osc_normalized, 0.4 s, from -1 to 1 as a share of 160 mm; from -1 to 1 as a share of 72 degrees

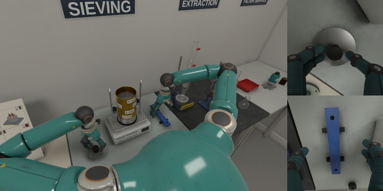R 427 -223 65, 1 0 -100, 1 100 0, 116, tips 0 -67 146, 12 65 147, -12 66 147. L 384 202 40, 0 -1 -100, -72 -70 1, 45, tips 0 32 145, 12 -30 146, -12 -30 146. Base. Camera -99 218 729, 67 -39 -63, -48 -88 4

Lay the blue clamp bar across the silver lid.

[0.000, 0.000, 0.000, 0.003, 0.004, 0.000, -0.69, 0.000, 0.049, 0.000, 0.000, -0.049, 0.000, 0.000, -0.045, 0.002, -0.003, 0.003, -0.014, 0.000, 0.000, 0.000, 0.44, 0.000, -0.051, 0.000, 0.000, 0.049, 0.000, 0.000, 0.049, 0.002, 0.000, 0.000, 0.000]
